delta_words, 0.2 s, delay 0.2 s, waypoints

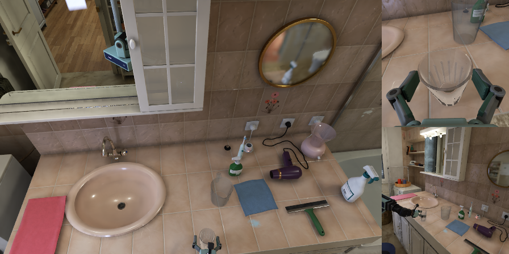R 94 1211 408, 0 37 93, 100 4 -2, 96. Base. Camera 2132, 1 73 69, 100 -2 0

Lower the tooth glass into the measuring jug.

R up 40 near 5 tipnear 18 cw 9 tipleft 2 B500500500
